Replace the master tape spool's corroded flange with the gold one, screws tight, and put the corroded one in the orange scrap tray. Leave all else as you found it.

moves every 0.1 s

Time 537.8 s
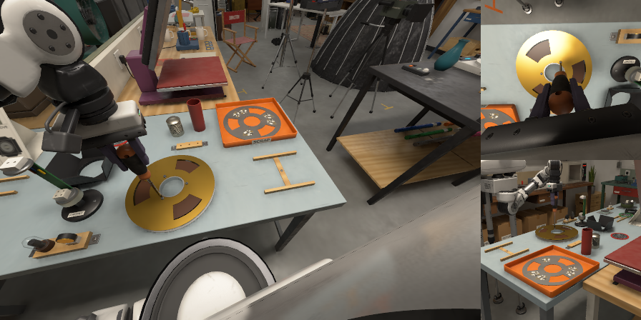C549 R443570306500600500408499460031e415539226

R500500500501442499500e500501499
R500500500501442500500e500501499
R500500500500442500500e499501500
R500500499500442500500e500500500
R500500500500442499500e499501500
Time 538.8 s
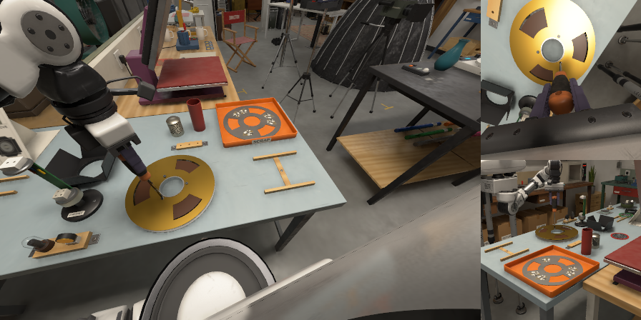C549 R443570306500600500584500445031e415539225

R500500500500442500500e499501500
R500500500500441500500e499502501
R500499500500441500500e501499499
R501499500501442500500e500500500
R501500500501442500500e500500500
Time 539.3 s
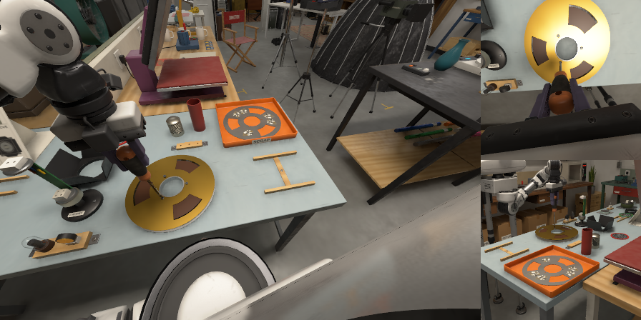C549 R443570306500600500594500535031e415539225

R500501501500442500500e499501501
R500501501500442499500e500500500
R500500500500442499500e500500500
R500500500500442500500e500500500
R500500500500442500500e500499500
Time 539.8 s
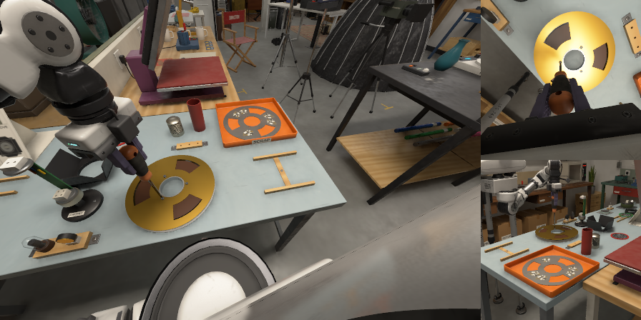C549 R443570306500600500509500600031e415539225

R500501501500447500500e498503502
R500505500500471500500e494510504
R500509500500501500500
R500507500500530500500e494511503
R500506500500548500500e499503499
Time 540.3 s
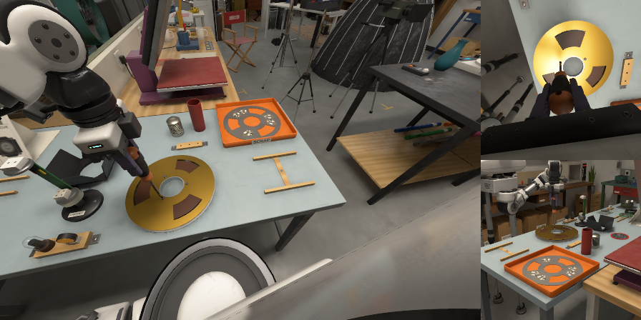C549 R443572306500600500480500598031e413543227

R500505500500557500500e500502498
R500505500500559500500e498505501
R500505500500559500500e499504500
R499505500500559500500e499503499
R499505500500559500500e500502498
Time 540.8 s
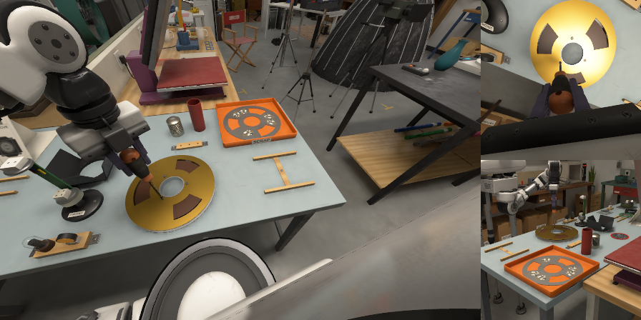C549 R443572306500600500565500576031e412543227

R499505501500559500500e501500498
R500505501500559500500e500501498
R500505501500559500500e501499498
R500505501500560500500e498504499
R499505501500560500500e497507500
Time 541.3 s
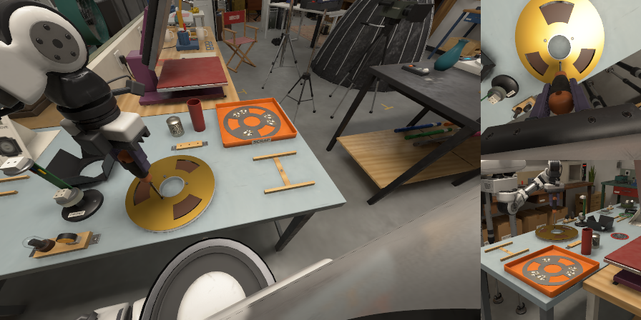C549 R443572306500600499599500484031e413543227

R499505501500559500500e498505500
R499505501500559499500e500501497
R500505501500559500500e500501497
R500505501500559500500e500501497
R500505501500559500500e499504500
